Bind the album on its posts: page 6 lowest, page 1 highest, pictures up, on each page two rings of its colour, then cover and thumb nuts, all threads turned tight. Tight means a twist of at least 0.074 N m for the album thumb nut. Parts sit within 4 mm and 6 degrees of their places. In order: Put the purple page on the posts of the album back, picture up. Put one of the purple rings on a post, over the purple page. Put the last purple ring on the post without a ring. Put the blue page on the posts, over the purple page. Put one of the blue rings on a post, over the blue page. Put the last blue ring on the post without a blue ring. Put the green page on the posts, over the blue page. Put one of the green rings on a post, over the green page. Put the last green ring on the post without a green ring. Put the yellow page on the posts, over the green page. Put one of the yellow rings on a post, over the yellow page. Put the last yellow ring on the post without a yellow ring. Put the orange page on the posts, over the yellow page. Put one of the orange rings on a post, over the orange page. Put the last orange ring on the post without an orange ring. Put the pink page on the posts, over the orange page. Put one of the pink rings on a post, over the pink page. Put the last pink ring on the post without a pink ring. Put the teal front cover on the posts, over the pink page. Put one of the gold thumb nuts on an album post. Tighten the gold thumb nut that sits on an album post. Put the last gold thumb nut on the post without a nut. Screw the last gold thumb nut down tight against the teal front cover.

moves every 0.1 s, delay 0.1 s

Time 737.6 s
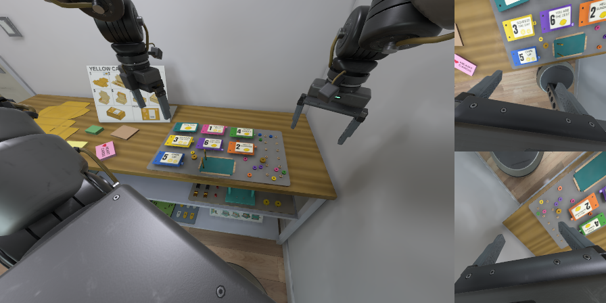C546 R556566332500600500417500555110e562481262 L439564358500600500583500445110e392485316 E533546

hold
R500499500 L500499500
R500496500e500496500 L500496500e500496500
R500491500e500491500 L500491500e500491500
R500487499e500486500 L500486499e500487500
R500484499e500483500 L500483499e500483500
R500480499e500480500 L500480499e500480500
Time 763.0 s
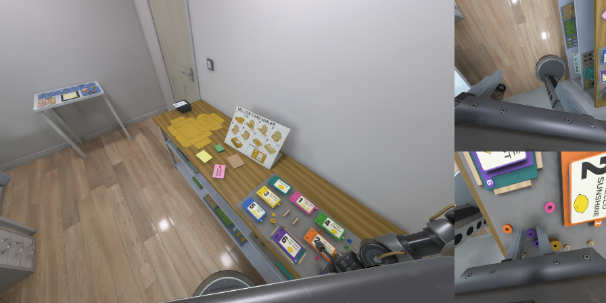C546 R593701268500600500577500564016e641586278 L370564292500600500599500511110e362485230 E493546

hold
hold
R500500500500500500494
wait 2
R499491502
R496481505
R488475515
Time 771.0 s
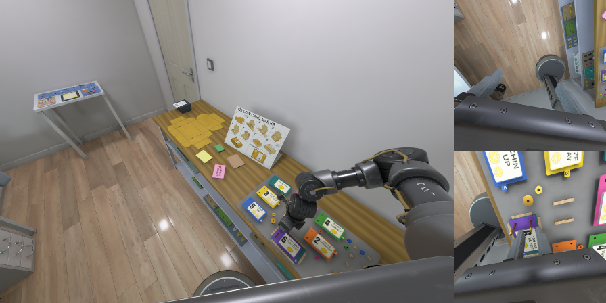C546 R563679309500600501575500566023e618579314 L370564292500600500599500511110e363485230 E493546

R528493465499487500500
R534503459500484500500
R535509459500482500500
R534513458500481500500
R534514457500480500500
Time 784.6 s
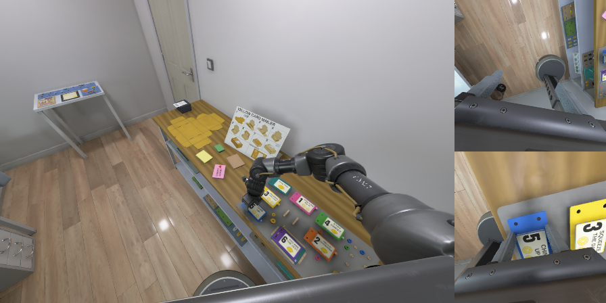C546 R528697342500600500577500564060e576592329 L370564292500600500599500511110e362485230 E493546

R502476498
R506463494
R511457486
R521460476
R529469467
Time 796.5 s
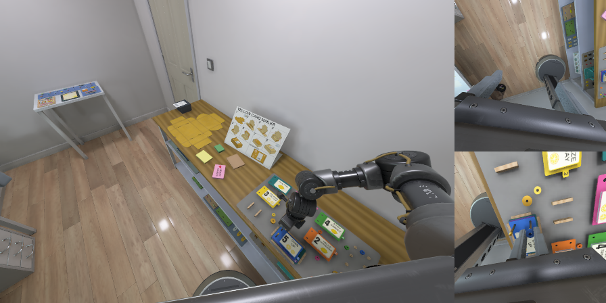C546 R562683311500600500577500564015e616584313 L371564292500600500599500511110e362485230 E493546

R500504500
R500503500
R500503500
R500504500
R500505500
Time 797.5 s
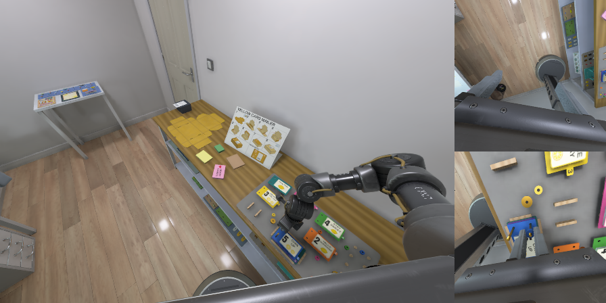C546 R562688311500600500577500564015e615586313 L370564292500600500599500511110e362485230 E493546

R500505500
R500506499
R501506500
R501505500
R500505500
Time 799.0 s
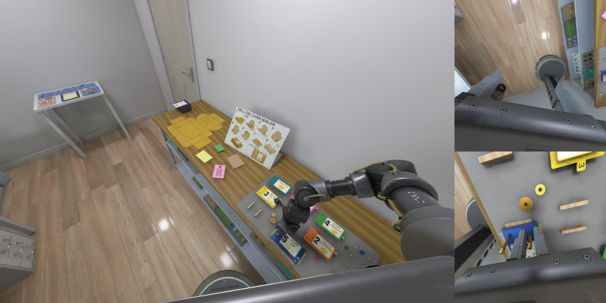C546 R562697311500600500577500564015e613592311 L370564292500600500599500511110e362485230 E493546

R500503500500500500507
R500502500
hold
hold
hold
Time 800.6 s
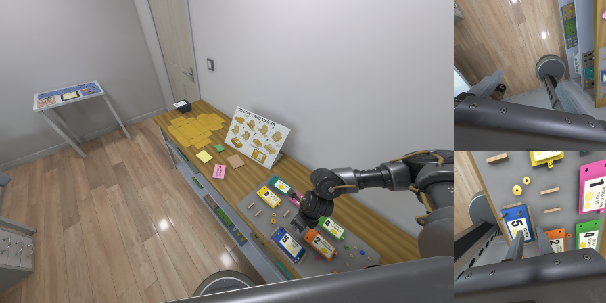C546 R577675307500600500577500564026e631575302 L371565292500600500599500511110e363485230 E493546

R555508485
R555509485
R554509486
R552509486
R554509486
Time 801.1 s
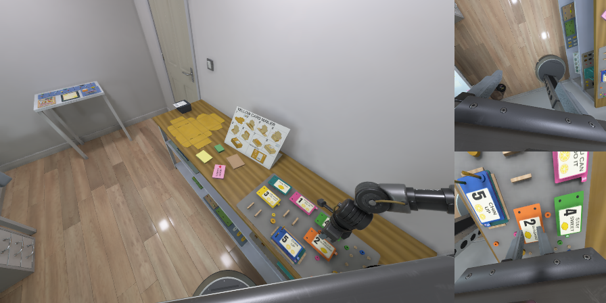C546 R605680299500600500577500564026e646568278 L370564292500600500599500511110e362485230 E493546

R554509486
R554509486
R553510486
R553511486
R550514487
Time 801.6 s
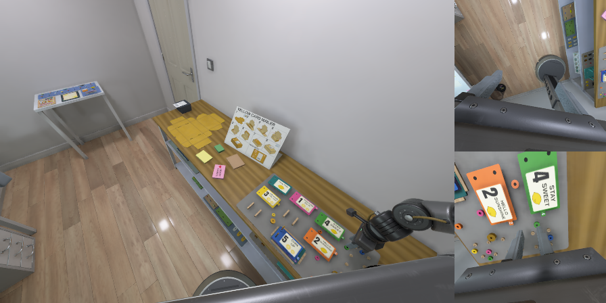C546 R633685291500600500577500564026e651562264 L370564292500600500599500511110e362485230 E493546

R544517488
R533520491
R519519495
R508511499
R502503500
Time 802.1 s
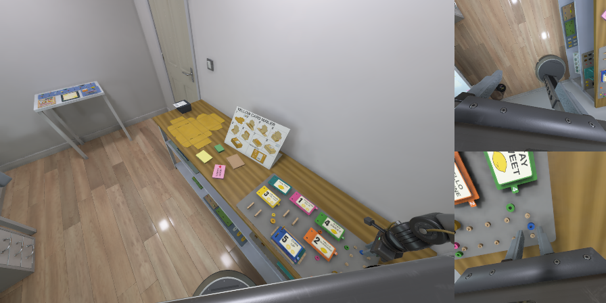C546 R648694287499600500577500564026e651565265 L370564292500600500599500511110e362485230 E493546

R499500500
hold
hold
hold
R500505500
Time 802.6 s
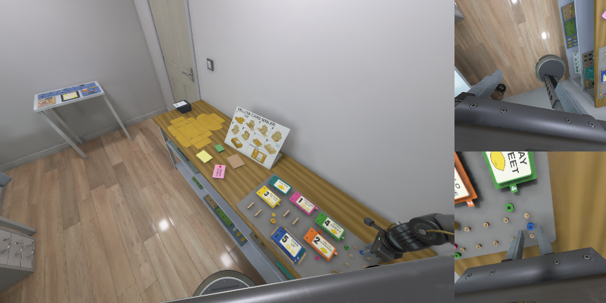C546 R648694287500600500577500564026e651565265 L370564292500600500599500511110e362485230 E493546

R500511500
R500515500e495510513
R500515500
R500512501
R500508499
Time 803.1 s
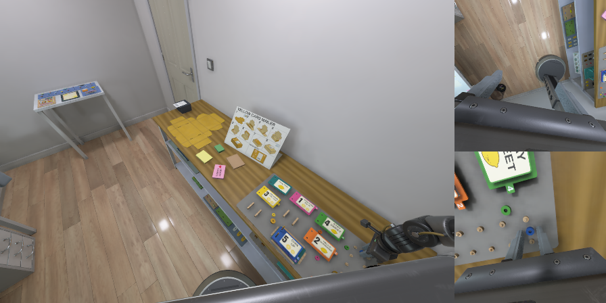C546 R648700287500600500577500564026e649570270 L370564292500600500599500511110e362485230 E493546

R500504500
R499501500
hold
R500500500500500500485
hold
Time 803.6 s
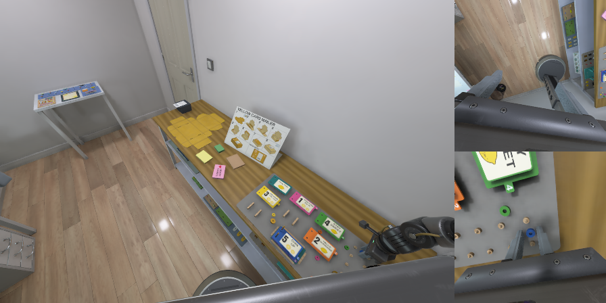C546 R648701287500600500577500564025e648571270 L370564292500600500599500511110e362485230 E493546

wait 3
R500500500500500500497
hold
hold
R497490500
R491480501
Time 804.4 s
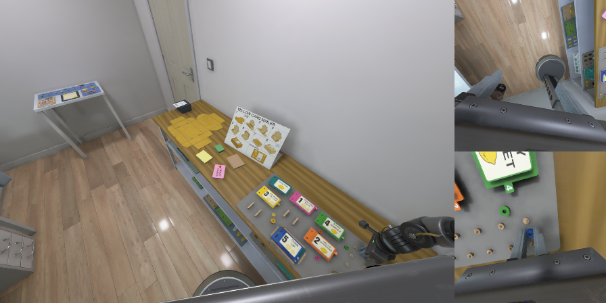C546 R647701287500600500577500564014e649570269 L370564292500600500599500511110e362485230 E493546

R476475504
R461477506
R451482508
R446486509
R445489510
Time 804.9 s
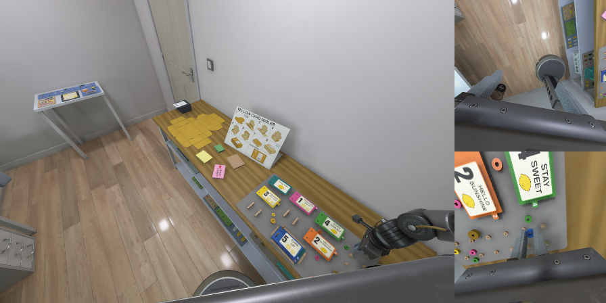C546 R627689291500600500577500564014e650566268 L370564292500600500599500511110e362485230 E493546

R445490509
R445490508
R444490509e485512534
R445490510e480514539
R445490510
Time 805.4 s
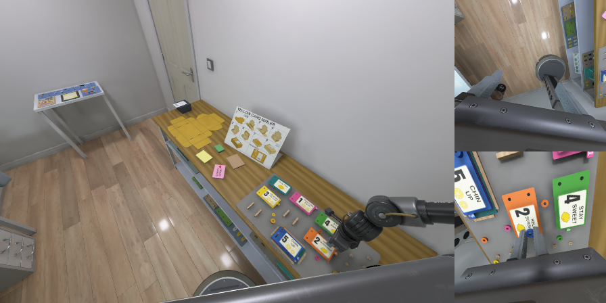C546 R601684295500600500577500564014e643572283 L370564292500600500599500511110e362485230 E493546

R444490509
R445490509
R444490508
R445492508e450512551
R446496509e446511548
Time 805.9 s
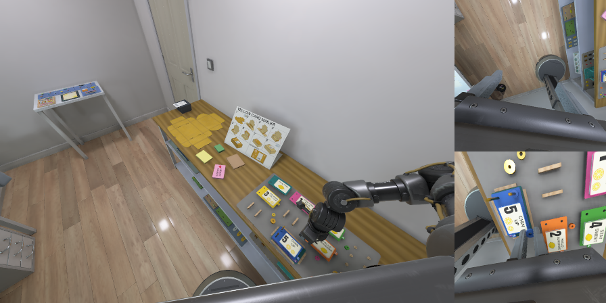C546 R572679300499600500577500564014e624580307 L370564292500600500599500511110e362485230 E493546

R452500508e448513537
R465507505
R480512503
R493509501
hold
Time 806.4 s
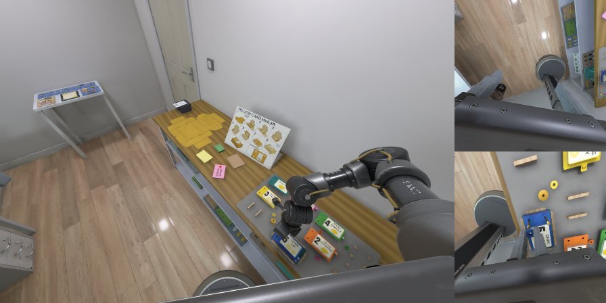C546 R554682303500600500577500564014e608586318 L371564292500600500599500511110e363485230 E493546

R500500500
hold
R499500500
hold
R501501500
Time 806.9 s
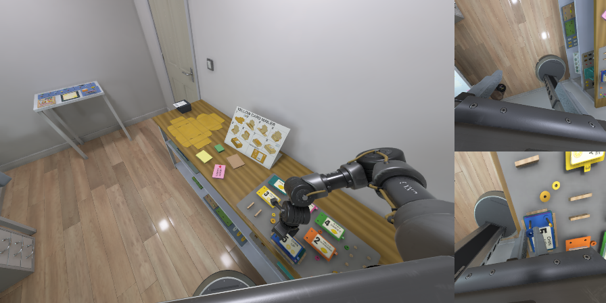C546 R553682304500600500577500564014e608586318 L371564292500600500599500511110e363485230 E493546

R501503500
R500504500
R500504500
R500503500
R500503500
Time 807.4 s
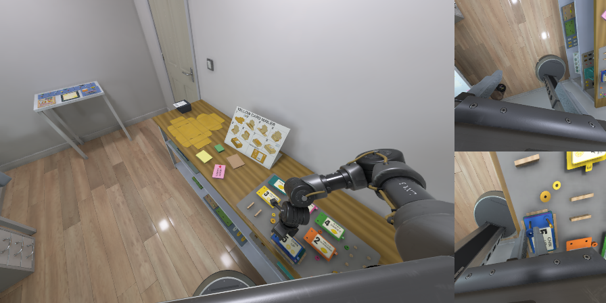C546 R553684304500600500577500564014e607587318 L370564292500600500599500511110e362485230 E493546

R500504499
R500505499
R500505500
R500505501
R500506500
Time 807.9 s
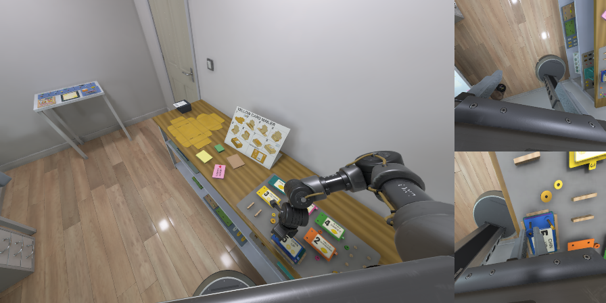C546 R553686304500600500577500564014e607589317 L370564292500600500599500511110e362485230 E493546

R500506500
R500507499
R500500500
hold
hold
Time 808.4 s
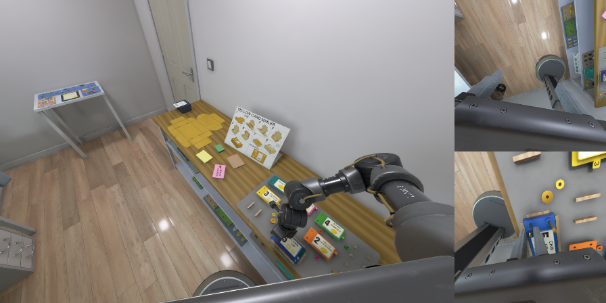C546 R553687304500600500577500564014e607589317 L370564292500600500599500511110e362485230 E493546

hold
hold
hold
hold
R500502499
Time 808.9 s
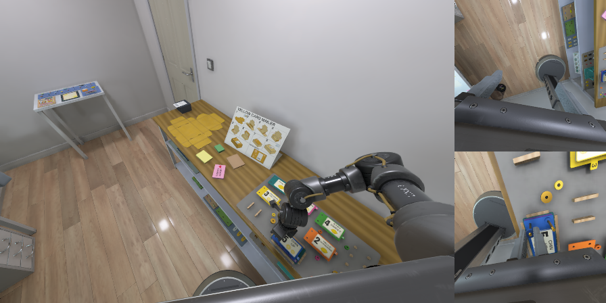C546 R553687304500600500577500564014e608589317 L370564292500600500599500511110e362485230 E493546

R500504499
R500505499
R500506499
R500506500
R500506500
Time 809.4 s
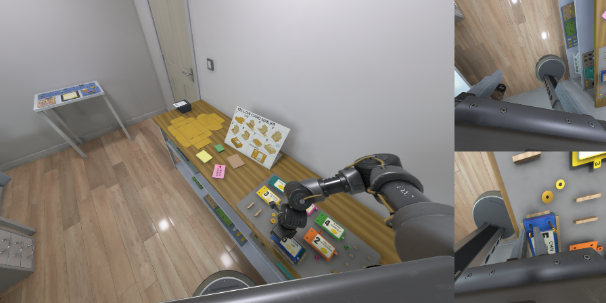C546 R553689303500600500577500564014e607591316 L370564292500600500599500511110e362485230 E493546

R500505500
R500505500
R500506500
R500506500
R500505500
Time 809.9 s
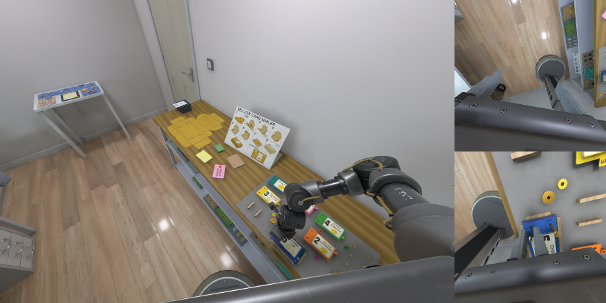C546 R553692303500600500577500564014e607593315 L370564292500600500599500511110e362485230 E493546

R500505500
R500506500
R500506499
R500506499
R500505500
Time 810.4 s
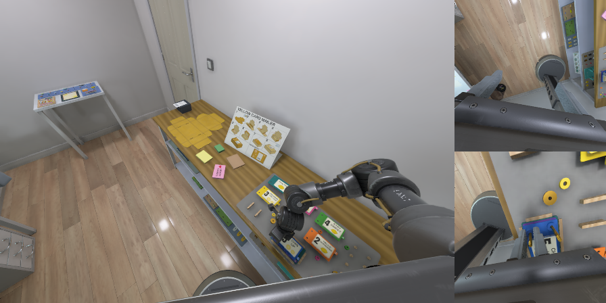C546 R553695303500600500577500564014e607594314 L370564292500600500599500511110e362485230 E493546

R500505500
R500505500500500500507
R500504500
hold
R500501500
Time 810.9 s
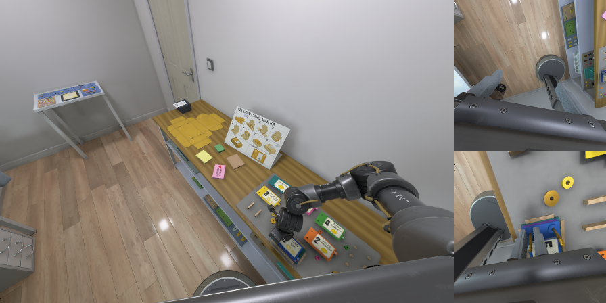C546 R553697304500600500577500564021e607596314 L370564292500600500599500511110e362485230 E493546

hold
hold
hold
R500487499
R500473500
R500460501
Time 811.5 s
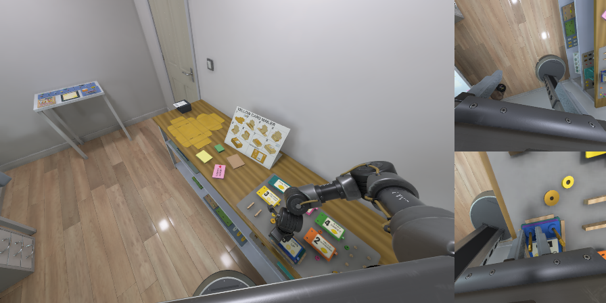C546 R553694303500600500577500564021e607593315 L370564292500600500599500511110e362485230 E493546

R503455500
R513460503e511469506
R525472507500500499540
R540487510500500499540
R551498513499500500540
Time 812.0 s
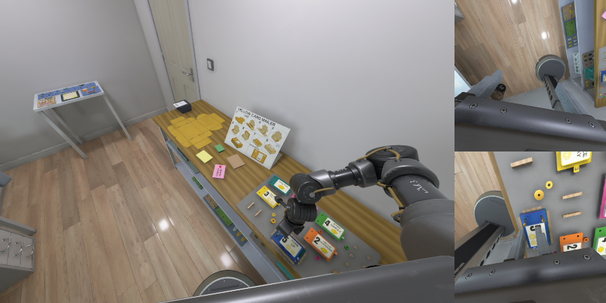C546 R560676305500600501577500564027e618579314 L371565292500600500599500511110e363485230 E493546

R556505514499500500537
R556509514
R554511514
R554511515
R553511515e520489475
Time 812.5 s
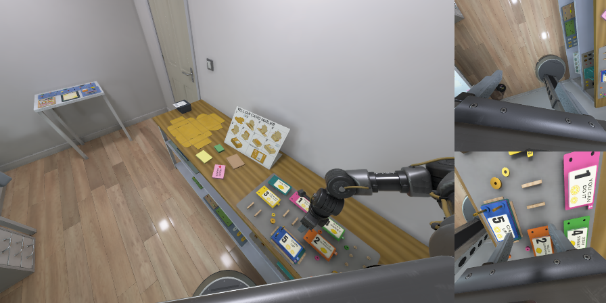C546 R589679312500600499577500564071e636573295 L370564292500600500599500511110e362485230 E493546

R554513514e515492479
R552516513e510497484
R547519512e506501489
R534521509501499500500e500505498
R519519505
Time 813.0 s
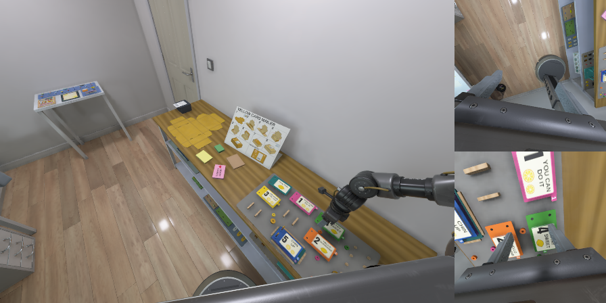C546 R615688319500600500577500564071e641572288 L370564292500600500599500511110e362485230 E493546

R507511502
hold
R499500500
hold
hold
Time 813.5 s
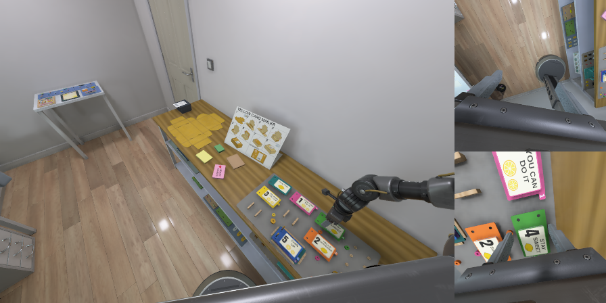C546 R618692320500600500576500565071e640573289 L370564292500600500599500511110e362485230 E493546

hold
R500506500500501500500
R501512500
R501514499
R500511500
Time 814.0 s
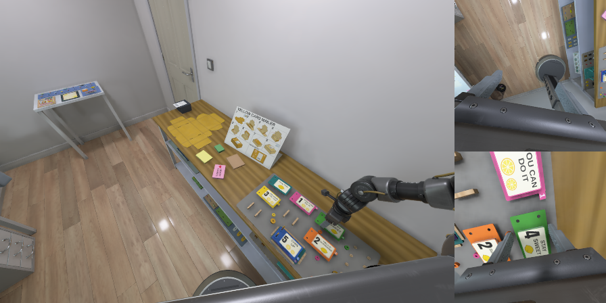C546 R619695320500600500577500564071e639575290 L370564292500600500599500511110e362485230 E493546

R500506500
hold
hold
R500500500500500500487
hold
